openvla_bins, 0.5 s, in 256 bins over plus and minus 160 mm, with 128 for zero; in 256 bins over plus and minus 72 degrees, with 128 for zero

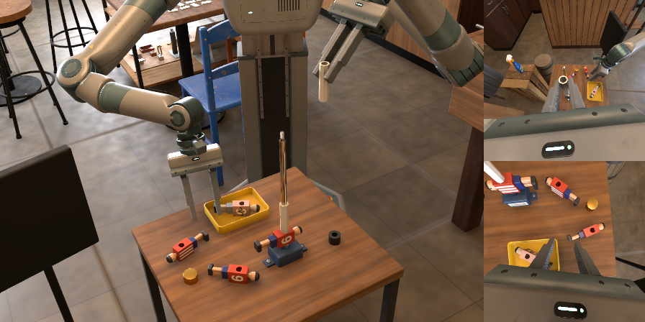R -90 130 1359, 17 93 31, -97 22 -13, 52. L 172 -181 1117, -53 85 4, -63 -43 65, 20. Base. Camera 978, -6 -80 -59

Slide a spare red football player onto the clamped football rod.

113 141 112 119 168 168 104 128 128 128 128 128 128 0 128 128 128
